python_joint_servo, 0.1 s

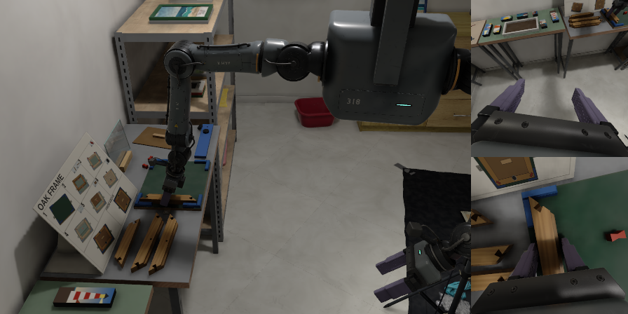R joints 15 93 -107 90 5 -17 -9, 37 -703 17, 4 -34 -94, -99 -13 0, 48. L joints 76 40 -92 96 -38 13 -136, 522 17 271, 6 -74 -67, -97 11 -22, 94. Torso joints 609. Base. Camera 1240 -149 1061, -81 -19 -56, -21 98 -2
right.servo_j([0.256, 1.615, -1.863, 1.571, 0.085, -0.305, -0.149])
right.gripper.move(0.048)
left.servo_j([1.335, 0.692, -1.612, 1.671, -0.669, 0.234, -2.377])
left.gripper.move(0.094)
torso.move(0.609)
base.move(0.000, 0.000, 0.000)

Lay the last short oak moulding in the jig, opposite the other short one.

right.servo_j([0.258, 1.649, -1.855, 1.603, 0.078, -0.305, -0.159])
left.servo_j([1.334, 0.691, -1.612, 1.671, -0.668, 0.234, -2.376])
